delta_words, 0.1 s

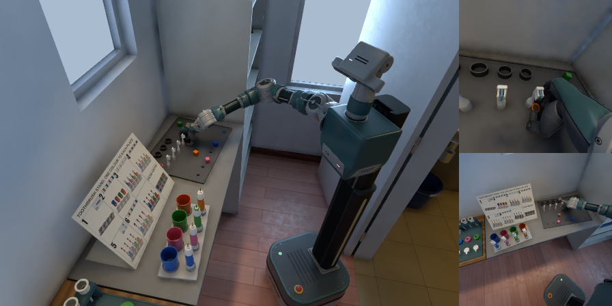R -202 996 1179, -18 97 -18, -70 0 71, 12, tips 18 28 106, 18 66 108, 6 43 74, -10 40 66, -21 39 59. Base. Camera 1002, 2 66 75, 100 -2 0

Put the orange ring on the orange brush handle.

R down 2 close 3t500501500i500495500m500500500r500500500l501500499 B500500500
